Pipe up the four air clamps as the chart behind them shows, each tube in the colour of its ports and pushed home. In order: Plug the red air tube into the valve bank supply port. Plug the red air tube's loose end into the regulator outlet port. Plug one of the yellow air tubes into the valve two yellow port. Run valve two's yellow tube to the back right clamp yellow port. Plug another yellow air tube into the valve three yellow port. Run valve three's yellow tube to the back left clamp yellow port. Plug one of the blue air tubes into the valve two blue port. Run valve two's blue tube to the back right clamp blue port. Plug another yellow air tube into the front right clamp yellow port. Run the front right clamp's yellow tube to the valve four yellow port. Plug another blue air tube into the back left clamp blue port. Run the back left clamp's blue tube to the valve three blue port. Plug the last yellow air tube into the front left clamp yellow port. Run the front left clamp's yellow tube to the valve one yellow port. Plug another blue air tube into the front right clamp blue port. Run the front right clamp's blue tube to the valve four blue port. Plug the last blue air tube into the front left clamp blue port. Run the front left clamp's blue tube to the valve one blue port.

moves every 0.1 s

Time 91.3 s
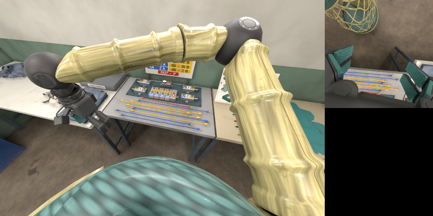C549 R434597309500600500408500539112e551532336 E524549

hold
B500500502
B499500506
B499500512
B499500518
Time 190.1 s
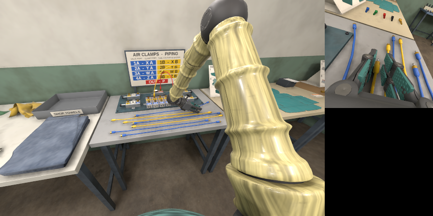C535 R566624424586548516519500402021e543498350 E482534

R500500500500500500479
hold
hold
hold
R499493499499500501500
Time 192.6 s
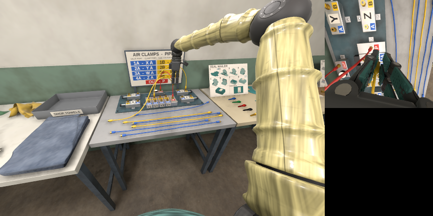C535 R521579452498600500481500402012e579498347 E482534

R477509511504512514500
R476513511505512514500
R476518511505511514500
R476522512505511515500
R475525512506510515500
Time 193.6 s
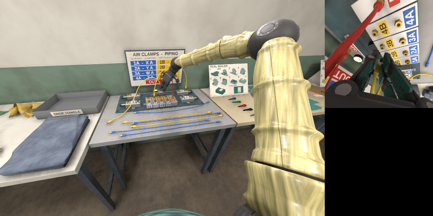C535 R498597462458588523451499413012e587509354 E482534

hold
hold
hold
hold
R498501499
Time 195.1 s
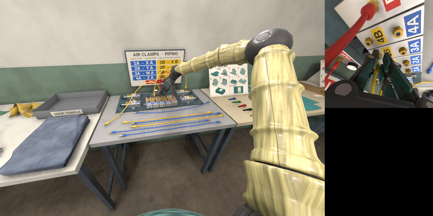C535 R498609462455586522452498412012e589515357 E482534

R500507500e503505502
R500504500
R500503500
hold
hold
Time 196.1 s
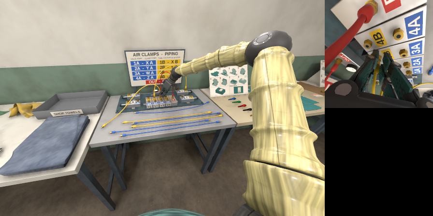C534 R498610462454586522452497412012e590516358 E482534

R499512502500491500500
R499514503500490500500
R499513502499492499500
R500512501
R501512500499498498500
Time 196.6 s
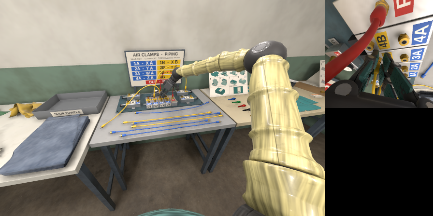C534 R498612463450585517464498407012e593523361 E482534

R500512500499499498500
R499511501
R499505501
R500499500
R500498500
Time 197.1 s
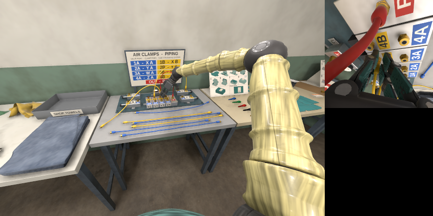C535 R498612462451586516465497406012e593523360 E482534

hold
hold
hold
hold
hold
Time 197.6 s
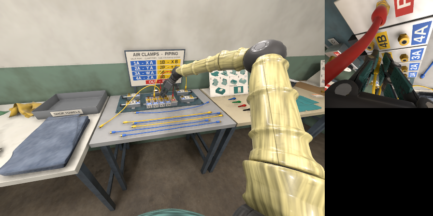C535 R498612462452586516465497406012e592522361 E482534

hold
hold
R500498500500500500514
hold
hold
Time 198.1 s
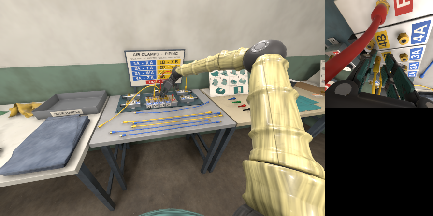C535 R498612462452586516465497406026e592522361 E482534

hold
hold
hold
hold
hold
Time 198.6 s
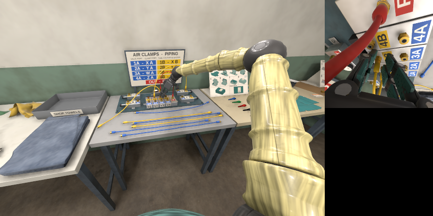C535 R498611462452586516465497406025e592522361 E482534

hold
hold
hold
hold
hold
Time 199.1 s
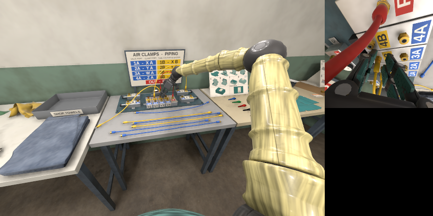C535 R498611462452586516465497406025e592522361 E482534

R500501498500508500496
R499501497500517500500
R498501495500520499500
R497499496500519499500
R497499496500519499500
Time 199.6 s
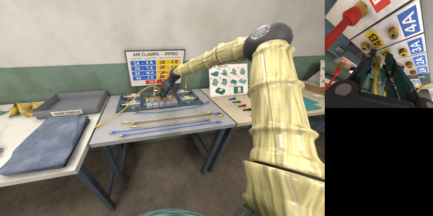C535 R497612461459586529438497421023e585511356 E482534

R497499496500520500500
R496499496500519500500
R496499497500519499500
R497500498500519499500
R497498498501518499500
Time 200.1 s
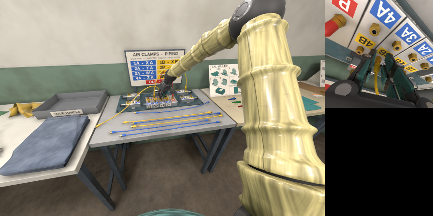C535 R496612459472586542414497449023e564496349 E482534

R498499498500511499500
R499499499500504500500
hold
R500500500500500500477
hold
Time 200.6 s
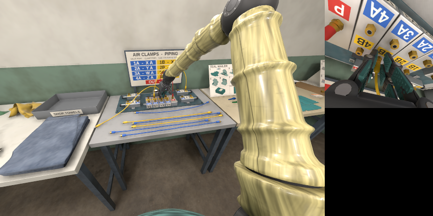C535 R495612459475586544411497455013e556493346 E482534

hold
R500500500
R500500500500498500500
R501500501500491500500
R502501501500484500500
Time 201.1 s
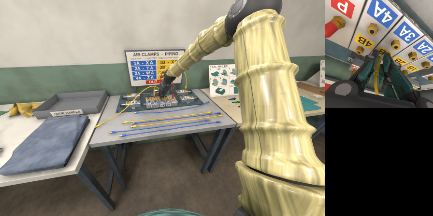C535 R496612459471586542415498447013e560494347 E482534

R503501502500481500500
R503501502500481500500
R502501502500481500500
R502501503500481500500
R502501503500481500500
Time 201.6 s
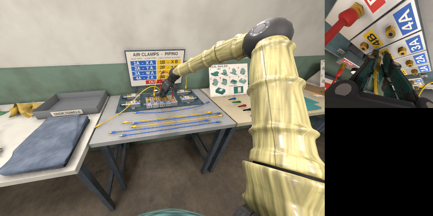C535 R497611461458586528440497420013e583508355 E482534

R502501503500481500500
R501501504501481500500
R501501504501482500514
R500501502500489500500
hold
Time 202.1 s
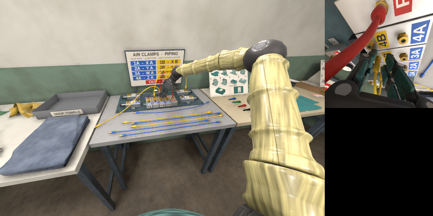C535 R498611462452586515465497407026e592522360 E482534

R500501501
hold
hold
R508488495500504500500e509490490
R518476488500509500500e515478480
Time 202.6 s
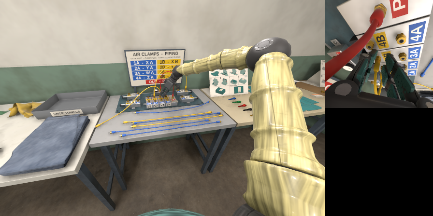C535 R501609461453586518460497408026e594521359 E482534

R528467482499511499500e520471472
R533468478497510499500e522471470
R538476476494510498500e522476471
R543485475490510497500e521482474
R545490474488510497500
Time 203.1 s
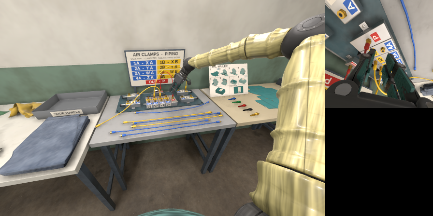C535 R521596449459589518443490419027e606507344 E482534

R543492473486509497500
R536493473485509496500
R524494473484510496500
R498494473484511496500
R474495474485511496500
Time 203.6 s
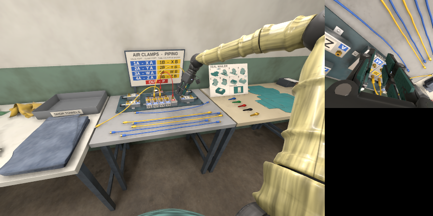C535 R532593435466594500428474436027e609500335 E482534

R458497475485510495500
R452499476485509496500
R451499478486509497500e461491510
R451498478487509497500e462493510
R450498478487510497500e461494509
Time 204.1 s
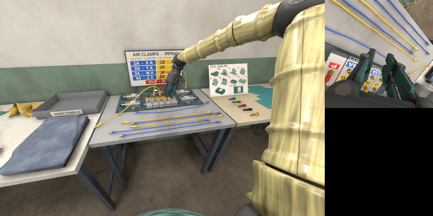C535 R506592422471594481416466458027e587493339 E482534

R449497477486510497500e461496509
R449498478486509497500
R451499479487509498500
R451499478487510498500
R451498478486510497500
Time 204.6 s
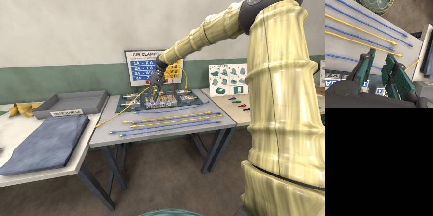C535 R479591409472589463408464484027e566491343 E482534

R450499480486510497500
R449502481487510498500
R449504484487510498500
R450507486486510498500
R448511489486510497500
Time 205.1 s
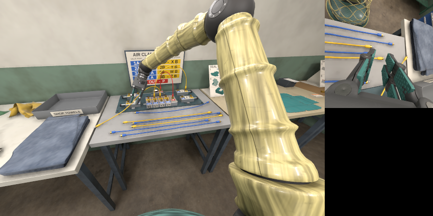C535 R452593399469579447405469511027e545496348 E482534

R448513492487510497500
R448513492487510498500
R449513492487510498500
R450514493487510498500
R449514493487510498500
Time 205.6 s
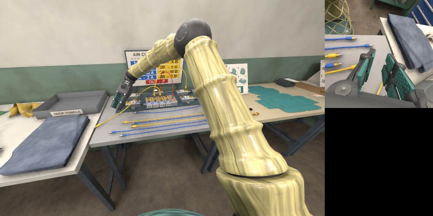C535 R423601394462566435408481534027e525509356 E482534

R449515492487510498500
R451516492487510497500
R456519492487510498500
R462523492489509498500
R474529492491508498500
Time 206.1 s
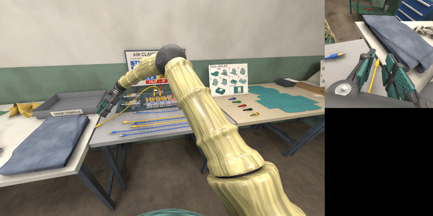C535 R399611389455553428414497552027e508526360 E482534

R485530492493506499500
R494519495496504500500
R499506499
hold
hold
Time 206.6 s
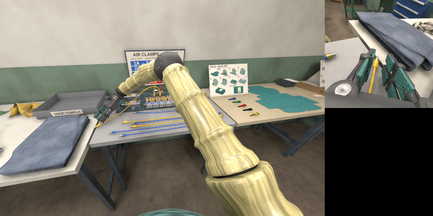C534 R397618388451549428417500556027e506531363 E482534

hold
hold
R501499500
R501499500
hold
hold
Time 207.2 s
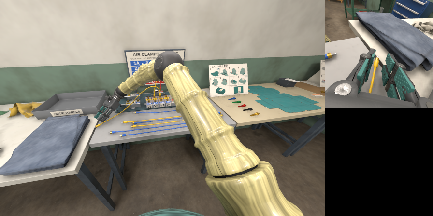C535 R397618388451549428417500556027e507531363 E482534

R496504492502501498496
R491508486505502496494
R490509485506502496500
R493509488504501497500
R497509493502501498500
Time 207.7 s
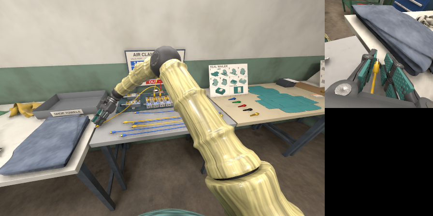C534 R394622382452556432418500558021e503527359 E482534

R498507497
R498504499
hold
R500501500
hold
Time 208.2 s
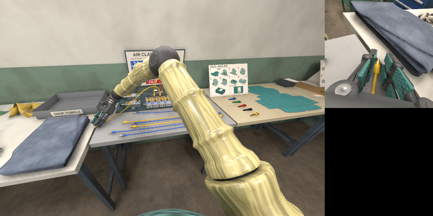C535 R393624381452557433419500558021e502527359 E482534

R500501500500500500479
hold
hold
hold
R500501499e503502503
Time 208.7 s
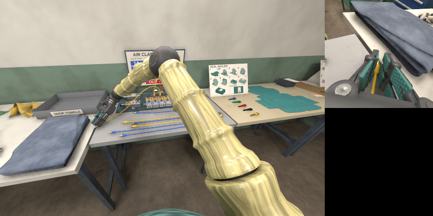C535 R393624381452557433419500558012e502527359 E482534

Re512508510
Re521514516
Re526520520
R500502500e526522520
Re524523518
